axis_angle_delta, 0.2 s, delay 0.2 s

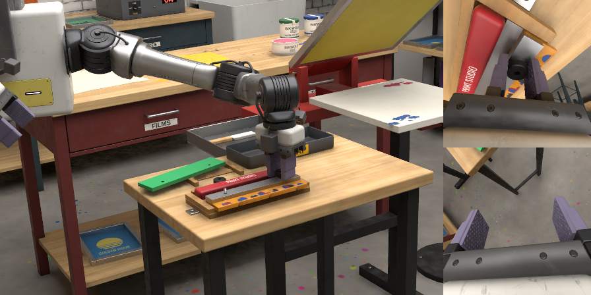R 491 57 198, 5 63 -77, 98 -19 -9, 94. L 524 592 52, 0 0 -100, 78 63 0, 26. Camera 1975 241 608, -94 15 -32, 17 98 -6

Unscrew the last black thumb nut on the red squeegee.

right position: 0.0 0.0 0.0; rotation: 0.69 -0.28 0.67 0.1
left position: 0.0 0.0 0.0; rotation: 0.02 -0.01 1.00 28.4; gripper: 4.1
